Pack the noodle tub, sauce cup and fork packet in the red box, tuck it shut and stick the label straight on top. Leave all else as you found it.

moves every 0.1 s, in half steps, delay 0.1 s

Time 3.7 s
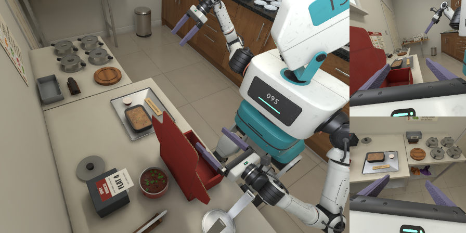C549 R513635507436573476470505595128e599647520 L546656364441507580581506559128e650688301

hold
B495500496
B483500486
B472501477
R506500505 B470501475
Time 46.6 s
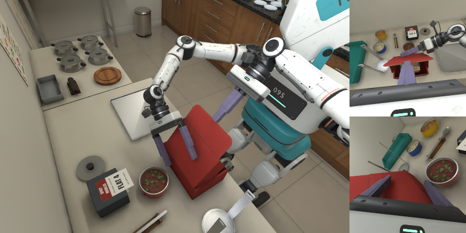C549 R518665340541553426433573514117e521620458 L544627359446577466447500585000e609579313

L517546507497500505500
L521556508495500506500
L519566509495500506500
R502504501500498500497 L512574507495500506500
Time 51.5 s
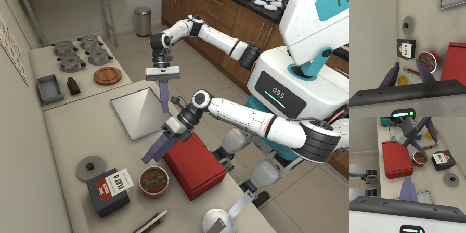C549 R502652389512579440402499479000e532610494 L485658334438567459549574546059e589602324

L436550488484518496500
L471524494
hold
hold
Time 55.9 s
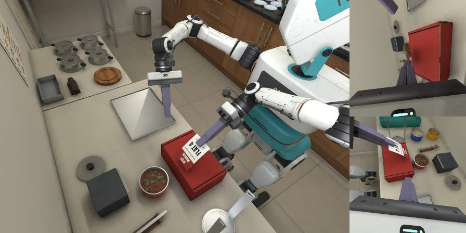C549 R505654381512579440402500479000e530610489 L532655351431558456549582531000e603581318

R533518423 L518526511
R532518421500498500500 L518528511
R532520419 L517532509
R531520424 L516538510
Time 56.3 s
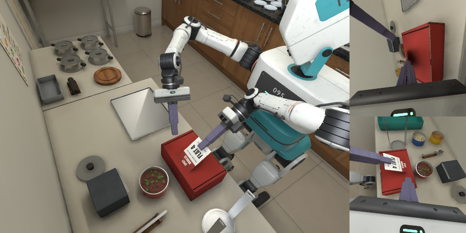C549 R513658364513579440402500478000e525607476 L536661353431558456549582530000e600584320

R531526436 L513538509
R530532447 L508534506
R530536453 L505522503
R527536458e497502463
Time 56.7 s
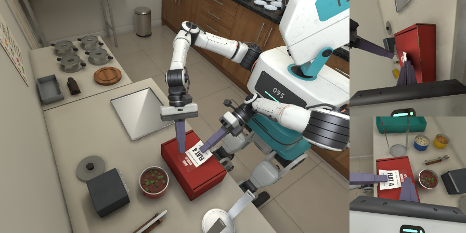C549 R520664349513579441402500478000e523607463 L539669355431558456549582530000e596588323

R517534474e499502475
R503530491
R500520500
hold
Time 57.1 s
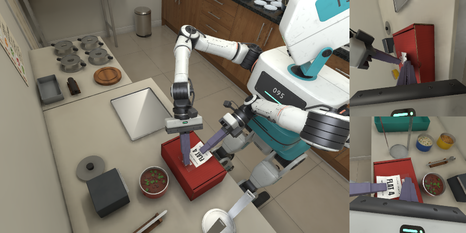C549 R524672343513579440402500478000e522608457 L539670355431557456549582530000e595589323

hold
L500500500500500500510
R499510502 L503498503
L521486513e504484513
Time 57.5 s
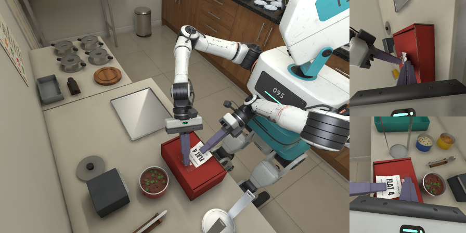C549 R524672343513579440402499478000e522608457 L539670355431557456549582531000e595589323

L544472520501500498529
R496510501 L550454493504500493500
R498508501 L547446454509500487520
R501494504 L545442436510500484500
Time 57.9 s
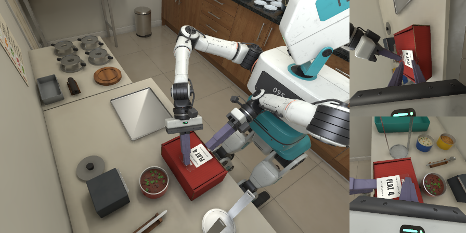C549 R524672343513578439402500478000e522608457 L547663354433561457552579532038e604582316

R509480508 L542440431511498482521
R529480520 L542440431511498482500
R547498530 L543440430511500482521
R534518523 L543440430509500483500
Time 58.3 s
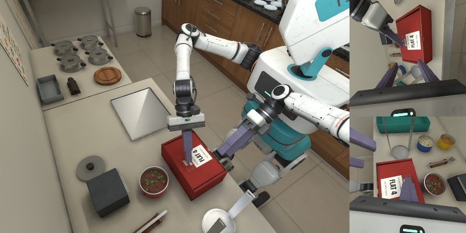C549 R528669346513579440402500478000e523605462 L557649339442573463561569539079e629580295

R513528509 L538444434510500484500
R502522501 L523466459505500490500e556508477
hold
R501512502
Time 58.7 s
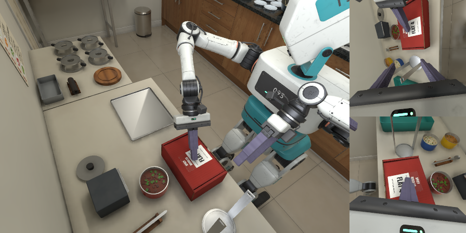C549 R531672348512579439402499479000e523606463 L564640328449580469568560542090e642583288

hold
L499502498
hold
hold
L497502497
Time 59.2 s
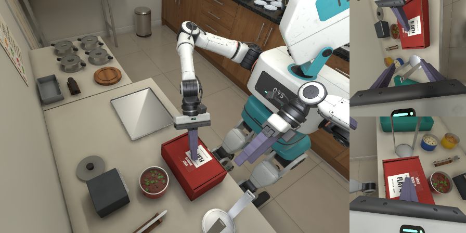C549 R531672348513578439402499478000e523606463 L564640328449580468567560542090e642583289

hold
hold
hold
R506492505
R513478509
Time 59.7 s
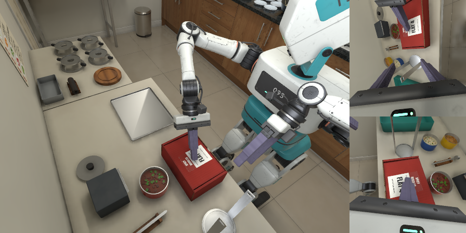C549 R532672348513579440402500478000e523606463 L564640328449580468568560542090e642583288

R536478520
R554498534e509478531
R539520526e505488517
R514532510
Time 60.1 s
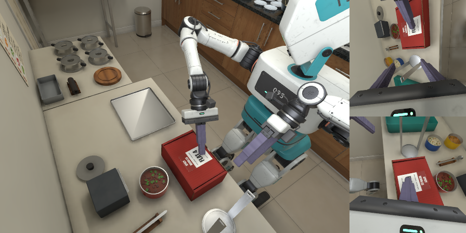C549 R540671354513579440402499479000e525602467 L564640328449580468567561542090e642583288

R502524501
hold
hold
hold
R491470513502500499510
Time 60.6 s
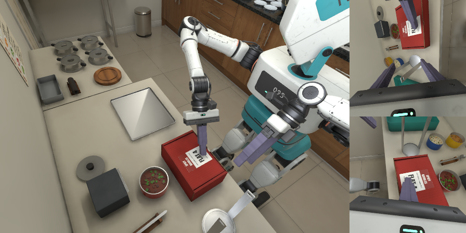C549 R541672354513578439402499478000e524603467 L564640328449580468567560542090e642583288

R482432529502500499527
R463424545
R450442561500500500540
R439454569502500499525
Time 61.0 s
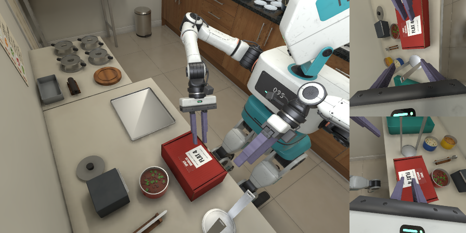C549 R533659363512579440402499479045e527602479 L564640328449580468567560542090e642583288

R440458571502500499530e520510559
R440460571e521510554
R441460573500500500528e521510548
R440460571e519510540
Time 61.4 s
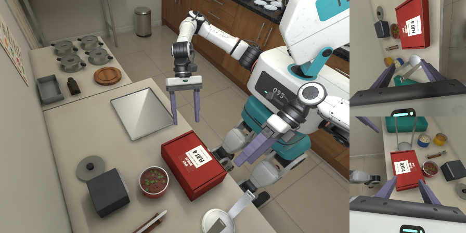C549 R521650377513579440402500479085e531605489 L564640328449580468567560542090e642583288

R443464566e515506529
R466478540
R490494514
hold
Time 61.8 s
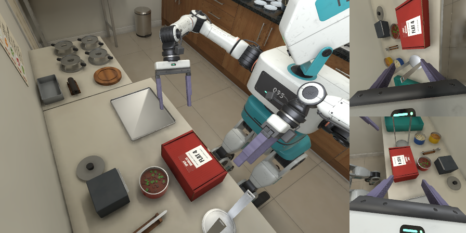C549 R512644389513579440402500479100e534606496 L564640328449580468568560542090e642583288

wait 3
R499500498
R499500496
hold
hold
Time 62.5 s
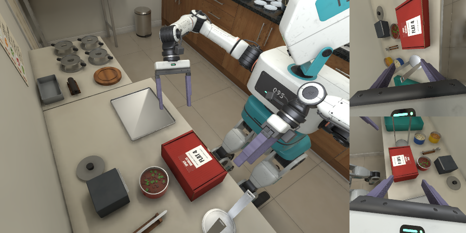C549 R512644388513579440402500479100e534606496 L564640328449580468567560542090e642583288

hold
hold
hold
hold
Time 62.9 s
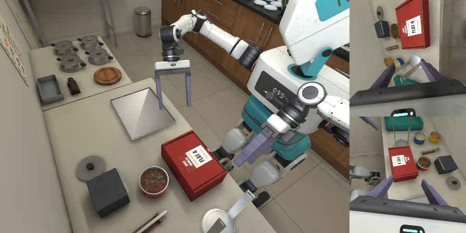C549 R512644388513579440402500479100e534606496 L564640328449580468568560542090e642583288

hold
hold
hold
hold
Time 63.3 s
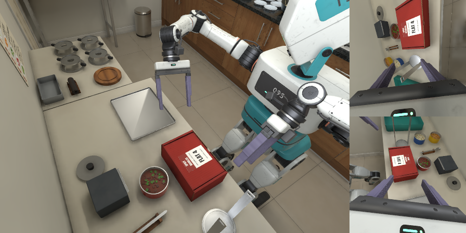C549 R512644388513579440402500479100e534606496 L564640328449580468568560542090e642583288

done
